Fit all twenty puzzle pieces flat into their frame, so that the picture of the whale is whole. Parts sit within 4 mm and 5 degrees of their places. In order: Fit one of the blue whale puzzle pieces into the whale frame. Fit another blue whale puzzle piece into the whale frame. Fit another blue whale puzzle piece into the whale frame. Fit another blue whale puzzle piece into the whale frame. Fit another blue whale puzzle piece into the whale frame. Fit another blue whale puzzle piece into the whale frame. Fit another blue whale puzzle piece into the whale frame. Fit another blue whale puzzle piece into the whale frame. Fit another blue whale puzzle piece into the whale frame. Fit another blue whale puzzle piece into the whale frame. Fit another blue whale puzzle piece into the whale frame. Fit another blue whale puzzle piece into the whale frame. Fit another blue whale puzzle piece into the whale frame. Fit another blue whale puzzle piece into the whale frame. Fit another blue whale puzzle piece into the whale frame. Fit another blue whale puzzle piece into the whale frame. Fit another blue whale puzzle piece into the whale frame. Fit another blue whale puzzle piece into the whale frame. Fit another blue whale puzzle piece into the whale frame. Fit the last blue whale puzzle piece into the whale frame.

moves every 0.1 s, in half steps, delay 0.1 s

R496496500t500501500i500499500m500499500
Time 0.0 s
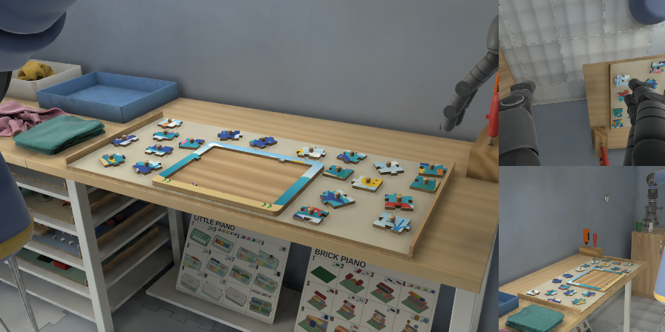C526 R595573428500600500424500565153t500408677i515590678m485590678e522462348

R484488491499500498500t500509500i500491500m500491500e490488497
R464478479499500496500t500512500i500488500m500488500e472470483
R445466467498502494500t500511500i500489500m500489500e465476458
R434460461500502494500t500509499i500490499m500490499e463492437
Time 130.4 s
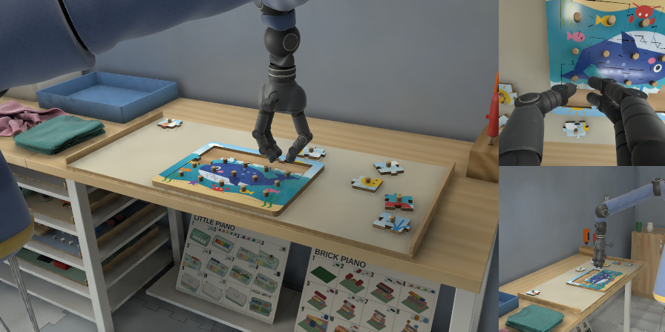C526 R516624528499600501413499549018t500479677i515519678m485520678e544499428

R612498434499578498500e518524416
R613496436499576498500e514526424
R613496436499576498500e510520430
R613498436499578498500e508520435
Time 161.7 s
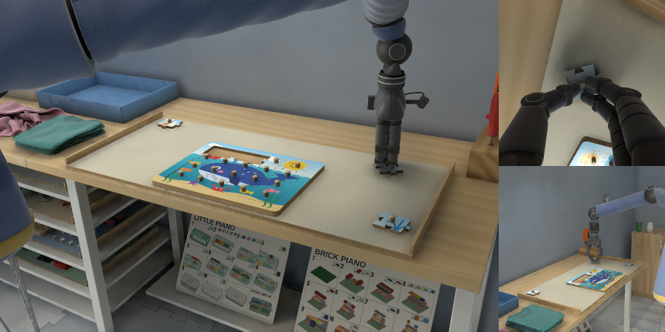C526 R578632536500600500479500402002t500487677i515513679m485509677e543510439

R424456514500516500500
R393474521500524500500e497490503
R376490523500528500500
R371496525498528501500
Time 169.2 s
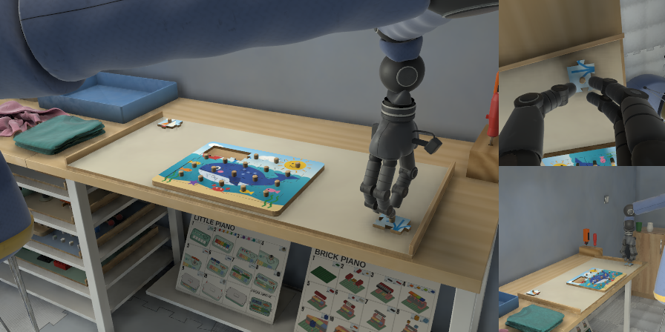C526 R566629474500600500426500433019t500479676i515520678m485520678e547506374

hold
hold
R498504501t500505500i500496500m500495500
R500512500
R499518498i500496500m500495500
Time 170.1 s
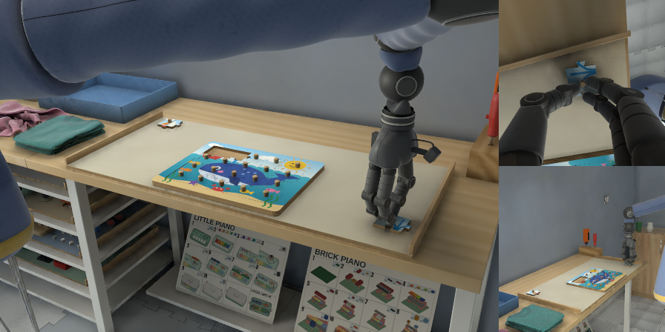C526 R566633475500600500426500433004t500486676i515515678m485512678e547508375

Rt500502499i500499499m500498499
Rt500503499i500498499m500499499
Rt500504498i500496499m500499499
R496498501t500504499
hold
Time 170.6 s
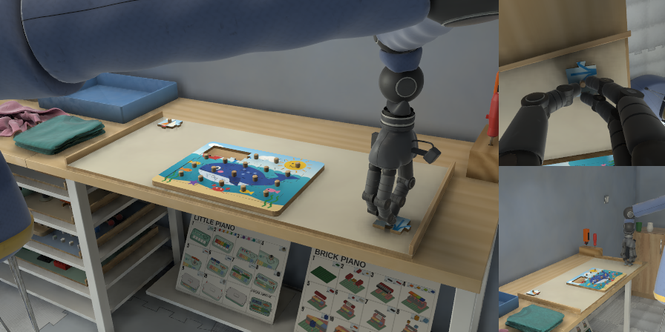C526 R566633475500600500426500433002t500487676i515515678m485508677e547509375

R498494501
R497474499
R493450505t500502499
R473446525e498476518
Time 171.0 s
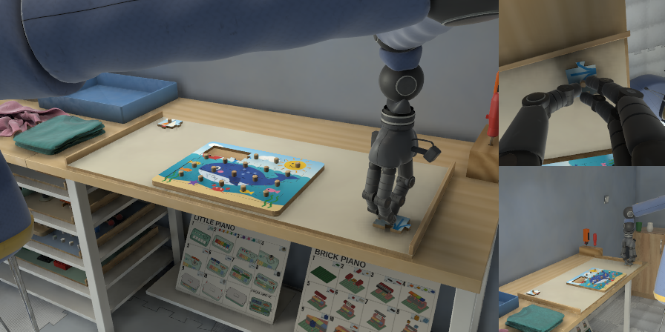C526 R566632475500600500426500433000t500488676i515515678m485507677e547508375

R451456551e501472542
R429474572498498501500e504480569
R418488584500496500500e505486586
R413496588500496500500
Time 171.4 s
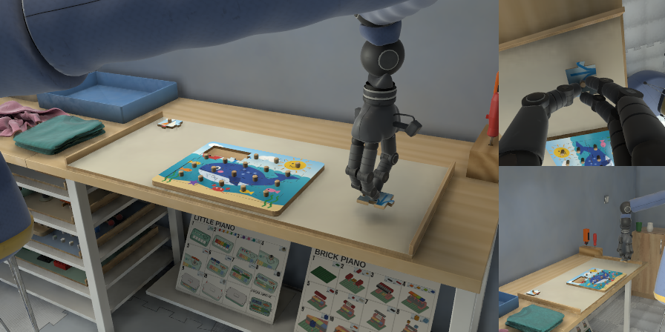C526 R559623482500600500426500433000t500488676i515515678m485507677e547502383

R413496588500496500500
R413496588e497494595
R412496589501496502500e494494596
R411498587e490496598
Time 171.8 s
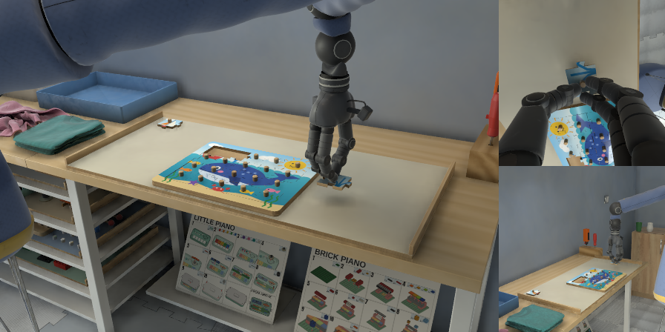C526 R538623504501600500428500431000t500488676i515514678m485507677e547500403

R413498588502498499500e486498599
R413496588502496499500e482502601
R413496588e478504600
R413498588501496502500e473502600
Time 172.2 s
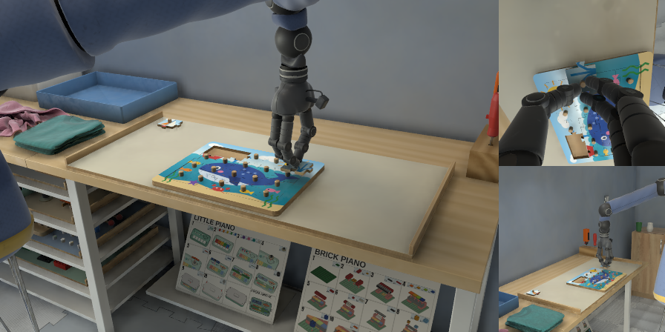C526 R522623521501600500430500429000t500488676i515514678m485507677e544498426

R413498588
R413496586502496499500
R415498586
R421500581e461510589
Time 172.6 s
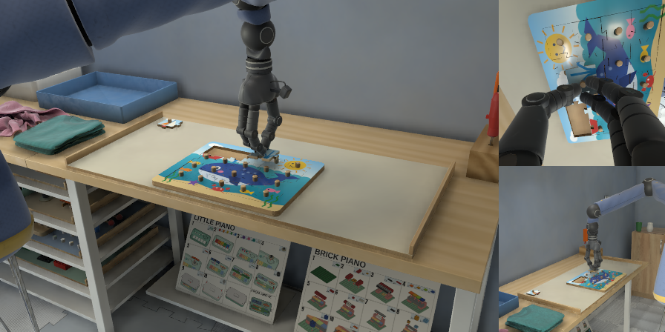C526 R504623541500600499431500427000t500488676i515514678m485507677e537498449

R431506567501498502500e461506579
R451512546e475512552
R472514528
R489508511502498499500
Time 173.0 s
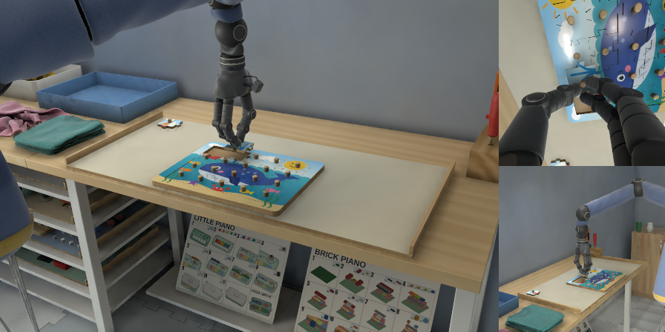C526 R488624557500600499433500426000t500488676i515514678m485507677e529499466

R496500501
hold
hold
hold
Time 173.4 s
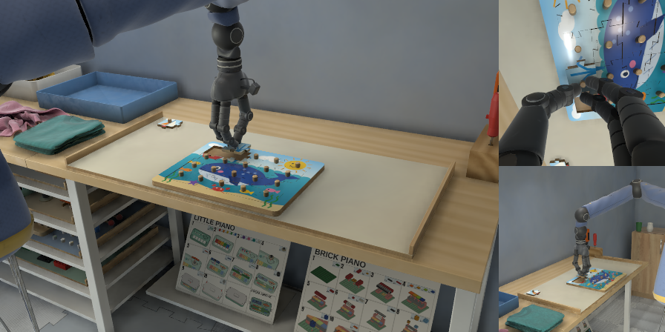C526 R486626559500600500434500425000t500488676i515514678m485507677e528500468

R498502501500502500500
R498506501500504500500
R497508499500504500500
R497508499
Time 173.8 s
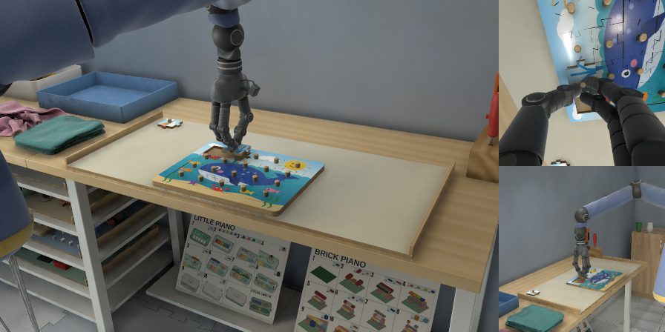C526 R486627559500600500432500426000t500488676i515514678m485507677e528501468

R497508499500502500500
R498508501
R498506501
R496504500
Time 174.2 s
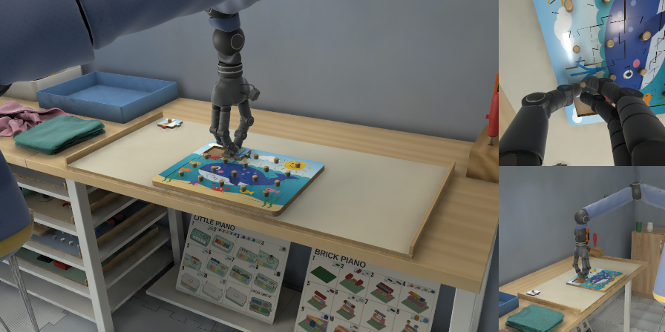C526 R486630559500600500431500427000t500488676i515514678m485507677e529503468

R496504500
R498506501
R498506501
R497506499
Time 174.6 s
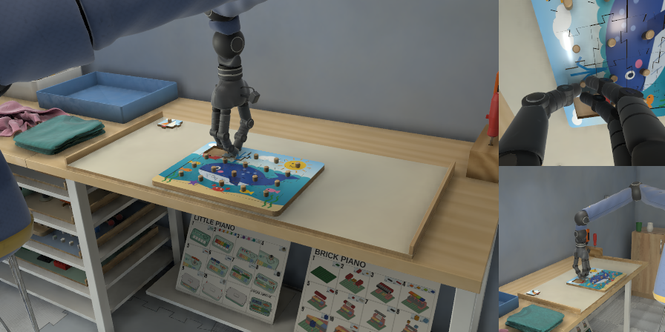C526 R486631559500600500431500427000t500488676i515514678m485507677e529504469

hold
R497500499
hold
hold
Rt500498500i500502500m500502500
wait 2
Rt500498500i500502500m500502500
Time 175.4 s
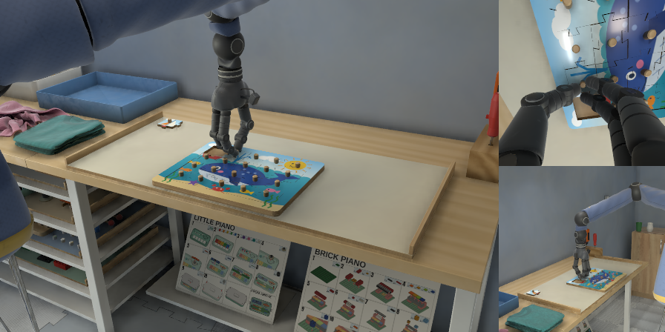C526 R486632559500600500431500427002t500487676i515515678m485508677e529505469

Rm500502500
Rm500502500
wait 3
R498476501i500500501m500501500
R493454505t500501500i500499500m500499500
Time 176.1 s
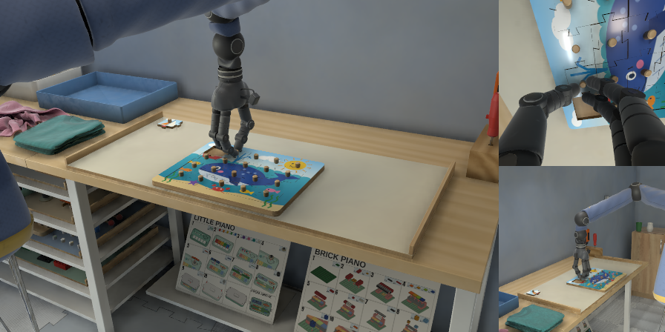C526 R486632559500600500431500427006t500485676i515516678m485511677e529505469

R475454529t500495500i500504500m500507500
R452468554t500494501i500503500m500508501e461486555
R435486578i500503500e444496579
R427494589
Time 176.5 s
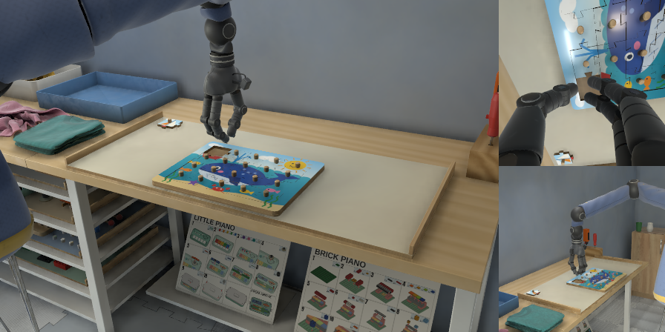C526 R482624565500600500431500427012t500482676i515519678m485515677e524500474

R425498590500498500500
R423496591t500499500m500501500
R423496591
R423498591e414512584
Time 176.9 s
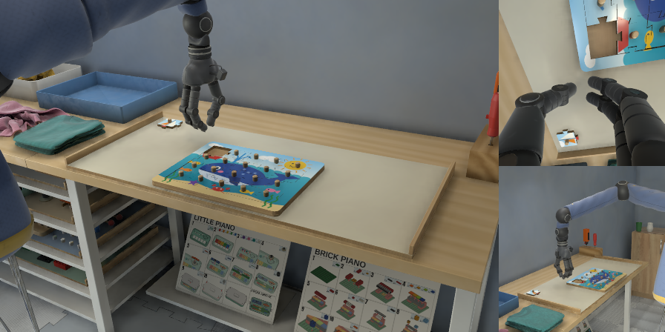C526 R464624588499600499432499427017t500479677i515519678m485519678e510502493

R422498593
R422498593
R423500591
R427500589502498499500
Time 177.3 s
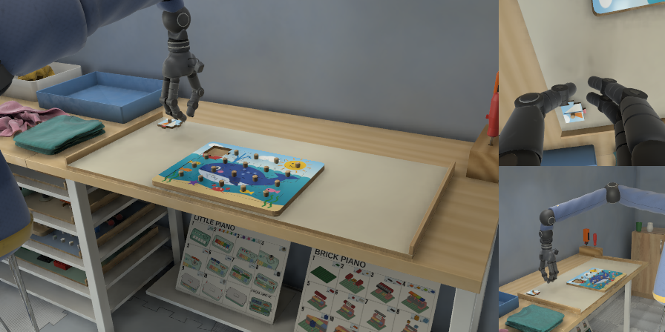C526 R448624608499600499432499427018t500479677i515519678m485519678e490505511

R432504581
R442512569
R461520545
R479520523
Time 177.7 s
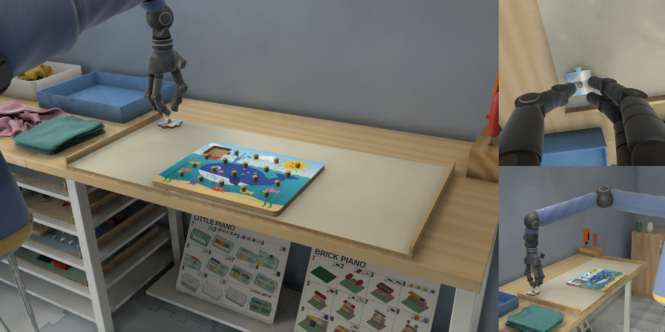C526 R436625624499600499433499426018t500479677i515519678m485519678e468510524

R493510509
R498502501
R501498497502500499500
hold
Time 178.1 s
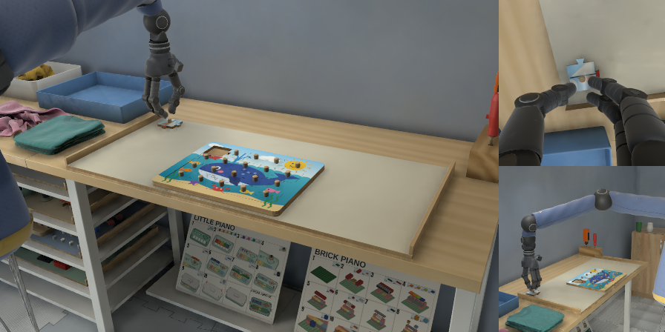C526 R433628627500600500433499426018t500479677i515519678m485519678e464513527

R499498498
hold
R499498496
R500498496
hold
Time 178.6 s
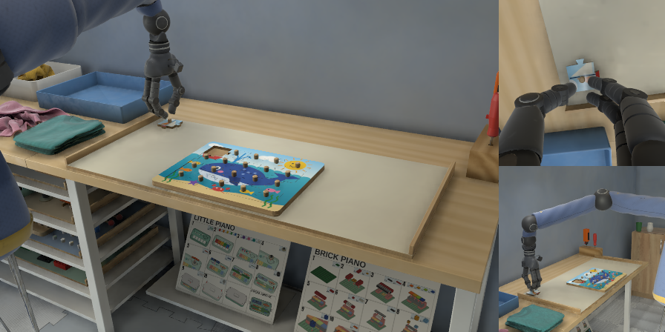C526 R433629627500600500433500426018t500479677i515519678m485519678e464513526

hold
hold
R499506498t500506500i500495500m500496500
R499516498
R499520498i500495500m500496500
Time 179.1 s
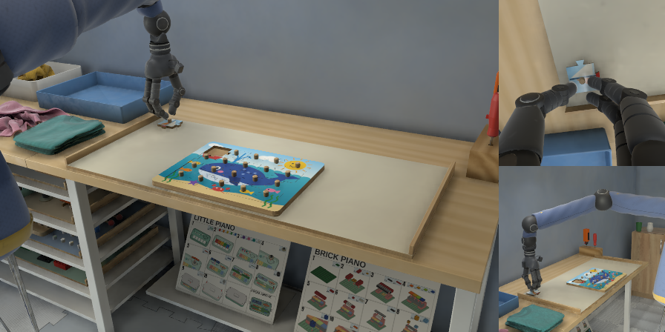C526 R433630627500600500433500426014t500481677i515518678m485518678e465513526

R499516498t500506500i500495500m500495500
R499510498t500505500i500495500
R499504498t500503500i500498500m500496500
R499504498t500500499i500500499m500495500
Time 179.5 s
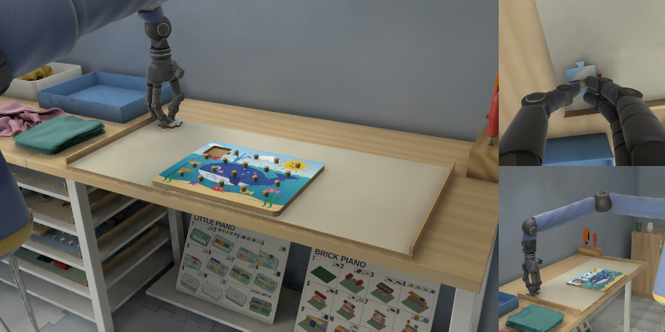C526 R433633627500600500433500426004t500487677i515514679m485513678e465516527

Rt500499499e493502503
Rm500495500
Rt500503499i500497499m500500499
Rt500505499i500496499m500500499
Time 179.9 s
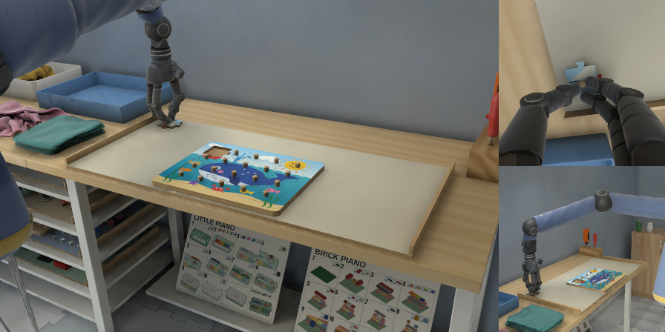C526 R433633627500600500433500426003t500486676i515514678m485508678e464515527

hold
R499498496
R497476497
R500454494
R517446470
